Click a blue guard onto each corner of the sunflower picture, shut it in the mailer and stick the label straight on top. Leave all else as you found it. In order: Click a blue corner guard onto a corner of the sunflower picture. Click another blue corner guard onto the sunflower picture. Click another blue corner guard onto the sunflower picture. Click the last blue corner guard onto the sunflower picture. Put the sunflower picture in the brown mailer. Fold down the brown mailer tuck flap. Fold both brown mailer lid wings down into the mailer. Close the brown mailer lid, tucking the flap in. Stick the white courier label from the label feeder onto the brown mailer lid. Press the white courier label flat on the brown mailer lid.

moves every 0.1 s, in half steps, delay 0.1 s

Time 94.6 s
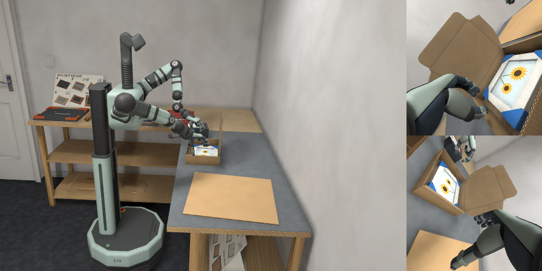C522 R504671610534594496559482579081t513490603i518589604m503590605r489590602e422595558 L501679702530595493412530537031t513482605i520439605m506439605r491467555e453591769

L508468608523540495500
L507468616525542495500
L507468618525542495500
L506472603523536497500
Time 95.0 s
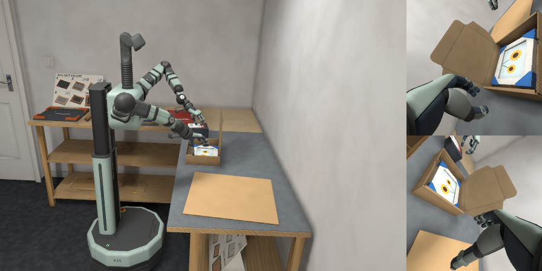C522 R504671610534594496559482579081t513490603i518589604m503590605r489590602e422595558 L503672725533595500428525565031t513482605i520439605m506439605r491467555e429598792

L504478585520528498500
L502486553514518500500
L499492522
hold
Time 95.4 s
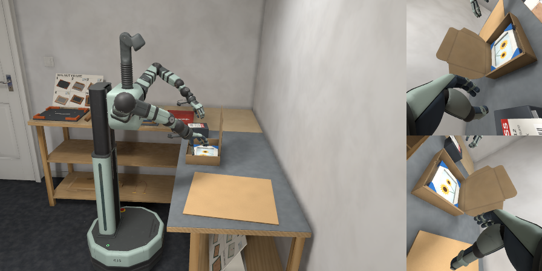C522 R504671611534594496559482579081t513490603i518589604m503590605r489590602e422595558 L505668740534594504441518579031t513482605i520439605m506439605r491467555e421600796

hold
hold
hold
hold
hold
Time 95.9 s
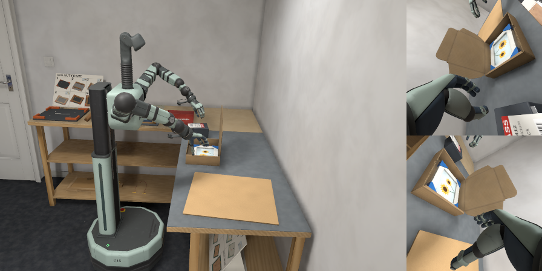C522 R504671610534594496559482579081t513490603i518589604m503590605r489590602e422595558 L505668740534594505441517579031t513482605i520439605m506439605r491467555e421600795

hold
hold
L498498498
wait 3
R505468509504506504500t500502501i500498501m500498500r500498500
R512434519509512511500t500506501i500494501m500494500r500494500
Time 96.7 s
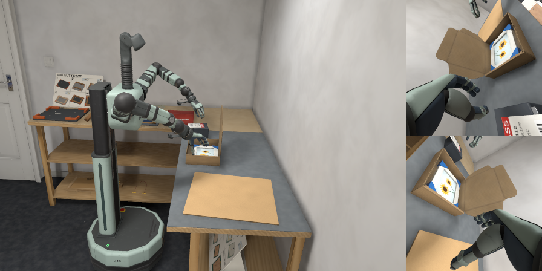C522 R504670611534594496560482578081t513490603i518589604m503590605r489590602e422594559 L505668740534594505441517579031t513482605i520439605m506439605r491467555e421600795

R521402531512516517500t500509501i500491501m500491500r500491500
R524386535514518520500t500510500i500490500m500489500r500489500
R526378537516520520500t500511500i500490500m500489500r500489500
R526380539518522522500t500511500i500490500m500489500r500489500
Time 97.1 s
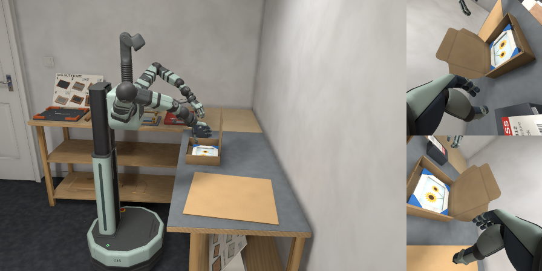C522 R509650617522598501570484569066t513500604i518578605m503579605r490579602e423580568 L505668740534594505441517579031t513482605i520439605m506439605r491467555e421600795

R529382542521526525500t500506500i500490500m500489500r500490500
R535388546525528525500t500509500i500495500m500498500r500495500
R538396551531530526500t500501500i500500499m500499500r500499500
R542408555537534526500t500503500i500499500m500498500r500498500
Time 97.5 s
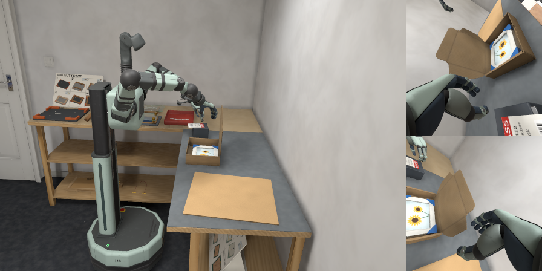C522 R516626626505599514585488552047t513509604i518568605m503570605r490569602e428572580 L505668740534594505441517579031t513482605i520439605m506439605r491467555e421600795

R549438564543538527500t500506500i500495500 L498500500
R554474571549544526500t501520497i500488499m500493499
R556518571554546524500t500501500i500499500m500498500
R555548567554544518500
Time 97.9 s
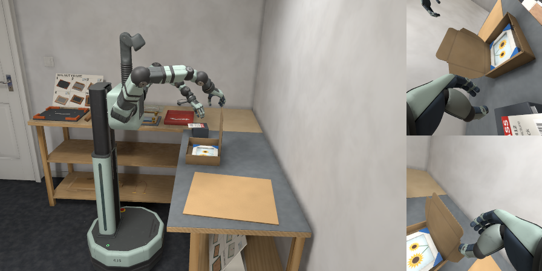C522 R527615642495589544597494522031t513520604i518562605m503566605r490567602e440574585 L505668740534594505441517579031t513482605i520439605m506439605r491467555e421600795

R544560555547536513500e558558488
R531556542537528508500
R516534522522516502500
hold
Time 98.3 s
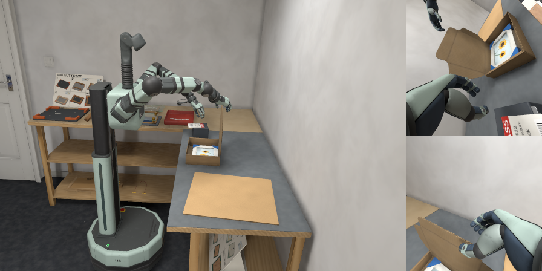C522 R536627653501572570600501497041t513512604i518567605m503566605r490567602e449584583 L505668740534594505441517579031t513482605i520439605m506439605r491467555e421600795

R496500502
hold
hold
hold
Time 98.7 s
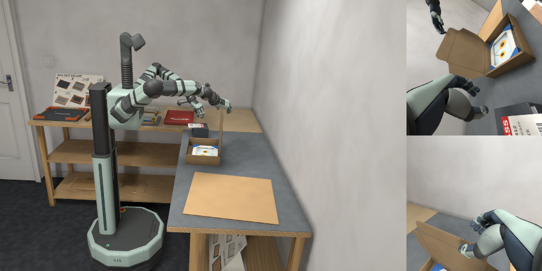C522 R536627654502570571600500497041t513512604i518567605m503566605r490567602e449584583 L505668740534594505441517579031t513482605i520439605m506439605r491467555e421600795

hold
R496498498
hold
hold
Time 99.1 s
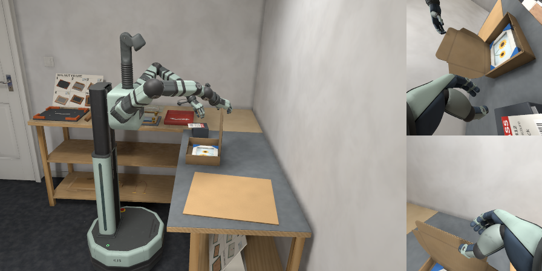C522 R536627654502571571600500497041t513512604i518567605m503566605r490567602e449584583 L505668740534594505441517579031t513482605i520439605m506439605r491467555e421600795

hold
hold
R498500498
hold
hold
R498498498
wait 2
R497516512500502502500t500503500i500497500m500496500r500496500
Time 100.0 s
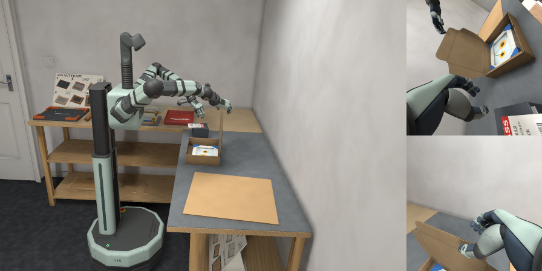C522 R536627654502571571600500497041t513512604i518567605m503566605r490567602e449584583 L505668740534594505441517579031t513482605i520439605m506439605r491467555e421600795

R497530526t500505500i500495500m500495500r500495500
R498536534m500495500r500495500 L498498500
R498534534t500504500i500495500m500495500r500495500
R496532532t500504500i500495500m500495500r500495500
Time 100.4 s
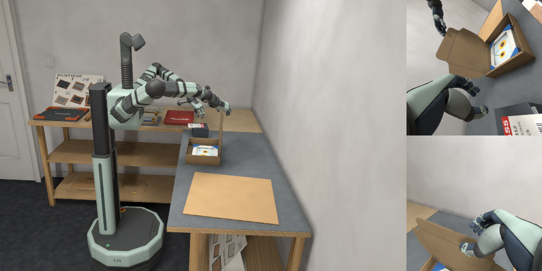C522 R536633659502571571600502496033t513516604i518562605m503561605r490563602e452586586 L505668740534594505441517579031t513482605i520439605m506439605r491467555e421600795

R497528528t500504500i500495500m500495500r500495500
R498516516t500504500i500495500m500495500r500495500
Rt500504500i500495500m500495500r500495500
Rt500504500i500495500m500495500r500495500
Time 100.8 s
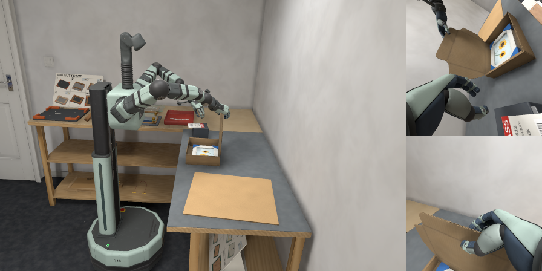C522 R536638664502571571600501496023t513520605i518556605m503555605r490557602e455587589 L505668740534594505441517579031t513482605i520439605m506439605r491467555e421600795

Rt500504500i500495500m500495500r500495500
Rt500504500i500495500m500495500r500495500
Rt500505500i500495500m500495500r500495500
Rt500505500i500495500m500495500r500495500
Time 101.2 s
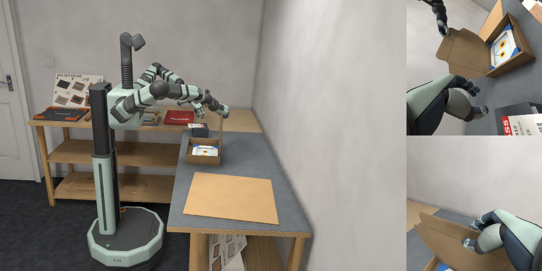C522 R536638664502571571600501496013t513525605i518551605m503550605r490551602e455587588 L505668740534594505441517579031t513482605i520439605m506439605r491467555e421600795

Rt500505500i500495500m500495500r500494500
Rt500505500i500495500m500494500r500494500
Rt500505500i500495500
Rt500505500
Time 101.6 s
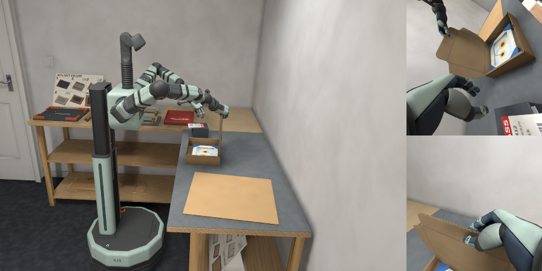C522 R536638664502571571600501496002t513530605i518545606m503544606r490544603e455587588 L505668740534594505441517579031t513482605i520439605m506439605r491467555e421600795

Rt501512495i499494497m500496497r500497499
R496500500500500498500t502524488i499488493m501493495r501496498
R490500499498500484500t504532481i499483490m501490493r501494497
R484500498498500466500i499484491
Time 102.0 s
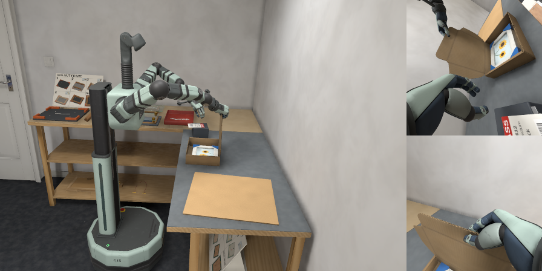C522 R536638664503571571600500496000t513532604i518542605m504543605r490543603e454587588 L505668740534594505441517579031t513482605i520439605m506439605r491467555e421600795

R480502498498500451500t504530484
R478504499498500443500i499482491
R478508499499498439500t503528484
R478512501497498439500i499480490m498490495
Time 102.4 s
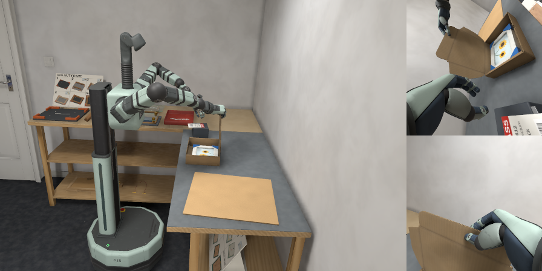C522 R533638664528566570593464496000t515535603i517544605m506543605r490541601e453592581 L505668740534594505441517579031t513482605i520439605m506439605r491467555e421600795

R480518502497500441500
R481522504497500441500t501526485i499478488m498489494r500499499e535582492
R483526504497500441500e545596507
R488530503497500441500e548602520
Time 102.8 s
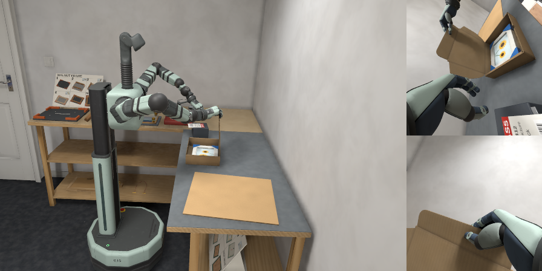C522 R529639664553549569569428497000t516536603i517546606m505542605r490539601e458606578 L505668740534594505441517579031t513482605i520439605m506439605r491467555e421600795

R492536503497500439500t499525486
R494540503497500439500t501526485i499479490m500491495e540616535
R496542502495500439500e523626529
R500542502495500439500e509632527
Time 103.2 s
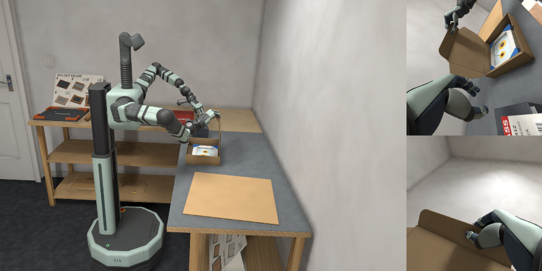C522 R528642664569523568533406498000t517538602i517547606m507544606r490541601e465628583 L505668740534594505441517579031t513482605i520439605m506439605r491467555e421600795

R502542502497500441500e500626532
R502542502496500443500e495616540
R502538502496500449500e491602543
R502534502497500457500e487588545
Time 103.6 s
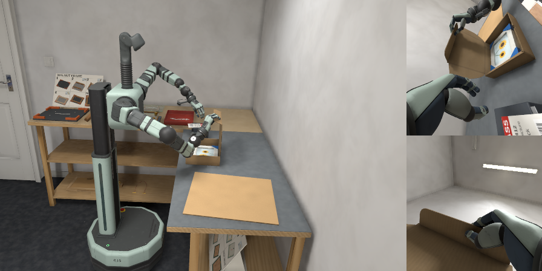C522 R528646664573492568490401500000t517539602i518548606m508546606r489543602e465650590 L505668740534594505441517579031t513482605i520439605m506439605r491467555e421600795

R500528502497500475500e488558531
hold
Rt500523486r501493497
hold
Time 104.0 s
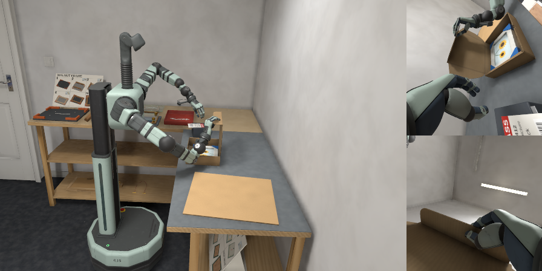C522 R528648664572481567473404500000t517538602i518547606m508546606r489544602e463657594 L505668740534594505441517579031t513482605i520439605m506439605r491467555e421600795

R500512500t500519490i498483493m497489495r501495498 L502498498t500502500i500498500m500499500
R500508500498498514500t500507497i499494498m499496498r501498499 L509494495495494506500t500505500i500494500m500495500
R498502502499498526500t500499500i499500500m501500500r500501500e488486462 L517490490490488513500
R494494503500498536500i498501500m501501500r500501500 L522486486486486517500t500504500
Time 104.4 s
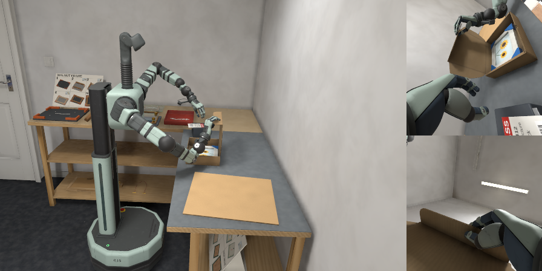C522 R528647664573486567482402500000t517537603i519548607m508547607r489545603e462655590 L507667740530595503437517576038t513486605i520435605m506435606r491467555e424598794

R492490501501498542500i499501500 L522484486484486518500
R492486503501498546500t500499499m500500499r501500499 L526482487482482520500
R494484503500498550500t499496501i499502499m499502499r500503499 L530480485479478524500
R494484503500498550500t498491501i499507499m498506498r500509499 L532480484477478524500
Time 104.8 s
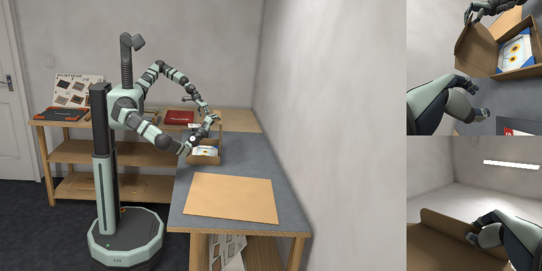C522 R527645664573510567514401499002t517536602i519551607m508549607r489547603e460646580 L512664736515599493425516564041t513488605i520433605m506434606r491467555e430594789

R494484501500498550500t497487502i499511498m497510499r501510499 L532480484477478524500
R487482494501498542500t497485501i499512497m496513498r501509499 L532480486475478523500
R480478484500500532500t498485501i499512497r501510500 L532480486473476521500
R469476470500500520500t498487501i500508500m498509500r500511500 L530480485474476519500
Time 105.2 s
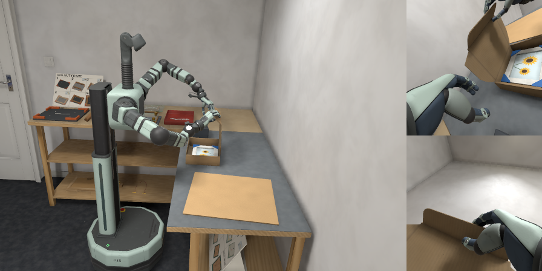C522 R525642663567531568544410498029t514521604i517563604m504562605r490558602e455636572 L519660733501597477413512548042t513488605i520433605m506434606r491467555e436593785

R460476459501500510500i500504501 L530480485472478519500
R460486449502500516500i500500502m500503501r500505500 L530480485470478517500
R464494442503498529500 L532480486470476517500
R471504432506498549500 L530480485470476515500
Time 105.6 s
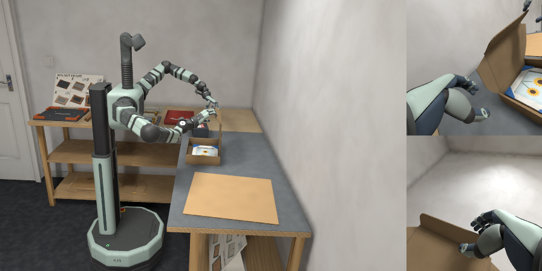C522 R518640653561539568556417497042t513512605i517567605m504567606r490567602e444629561 L526656729494590456405508530042t513488605i520433605m506434606r491467555e441595783

R483516424509498565500 L530482485470478513500
R505524418510498574500 L528482487469478511500
R531526419509498576500 L528484487469478509500
R561526422507500575500 L525488489471480509500
